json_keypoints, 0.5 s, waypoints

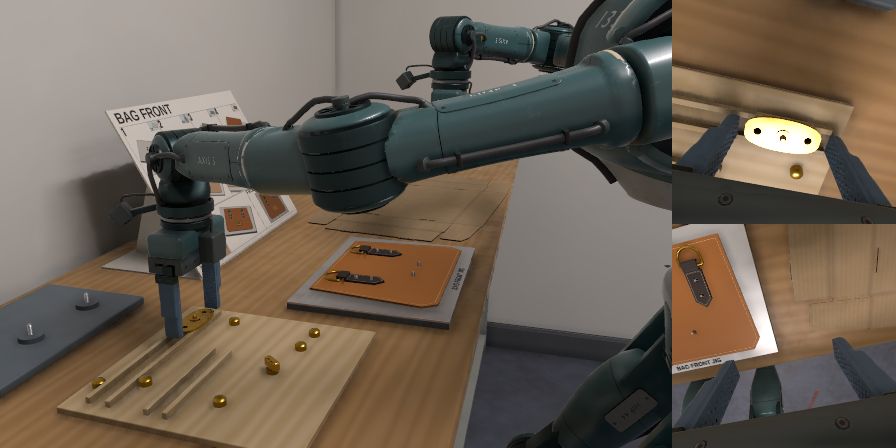R 338 -270 167, 0 0 -100, 0 -100 0, 92. L 597 176 28, -1 0 -100, -2 -100 0, 84. Base. Camera 188 841 371, 29 -91 -28, -95 -30 -1
{"right": {"points": [337.9, -270.2, 287.2, 338.2, -214.1, 167.4, 338.2, -325.7, 167.1]}, "left": {"points": [597.9, 175.4, 148.1, 596.4, 123.5, 28.0, 598.2, 227.6, 28.2]}, "base": [0.0, 0.0, 0.000]}

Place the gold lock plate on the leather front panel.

{"right": {"points": [338.2, -270.2, 286.9, 338.4, -214.1, 167.1, 338.4, -325.6, 166.8]}, "left": {"points": [597.9, 174.7, 151.4, 596.2, 137.2, 31.0, 597.6, 214.3, 31.7]}, "base": [0.0, -0.1, 0.000]}
